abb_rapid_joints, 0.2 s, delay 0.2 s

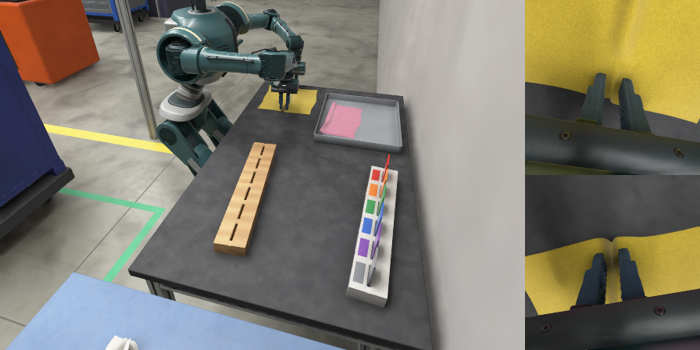R joints 91 2 -104 100 -91 76 4, 339 70 14, 0 0 -100, -100 -6 0, 15. L joints 67 73 -81 130 76 -84 -29, 330 281 14, 1 0 -100, -100 -7 -1, 17. Torso joints 318. Base. Camera 615 -1196 654, -22 75 -62, 96 28 0
T_ROB_R: MoveAbsJ [91.2,2.1,-104.2,100.0,-91.1,75.8,4.2], vmax, fine, tool0;
T_ROB_R: g_MoveTo 15.1;
T_ROB_L: MoveAbsJ [66.9,73.3,-80.5,130.2,76.3,-84.5,-29.1], vmax, fine, tool0;
T_ROB_L: g_MoveTo 16.8;
Set_torso [318.3];
Set_base [0.0,0.0,0.0];

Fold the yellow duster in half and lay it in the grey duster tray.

T_ROB_R: MoveAbsJ [91.1,2.2,-104.3,99.8,-91.2,75.7,4.0], vmax, fine, tool0;
T_ROB_R: g_MoveTo 6.0;
T_ROB_L: MoveAbsJ [66.5,73.3,-80.8,130.1,75.7,-84.1,-29.1], vmax, fine, tool0;
T_ROB_L: g_MoveTo 8.4;
Set_base [-0.2,-0.1,0.0];
